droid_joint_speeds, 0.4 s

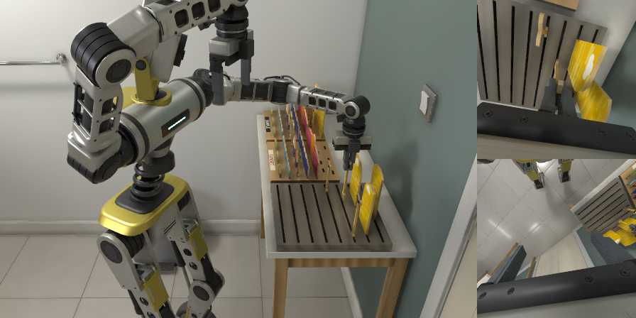R joints 155 11 -102 84 -28 100 -109, 279 1 558, 0 0 -100, 0 100 0, 110. L joints 57 60 -52 84 73 -97 -44, 474 403 176, 1 0 -100, 88 48 1, 6. Torso joints 460. Base. Camera 712 -758 927, -41 74 -54, 88 48 -1

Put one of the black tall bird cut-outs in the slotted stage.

[0.00, 0.00, 0.00, 0.00, 0.00, 0.00, 0.00, 0.00, -0.21, 0.50, 0.13, 0.10, 0.23, 0.12, -0.32, 1.00, 0.000, 0.000, 0.000, 0.000]
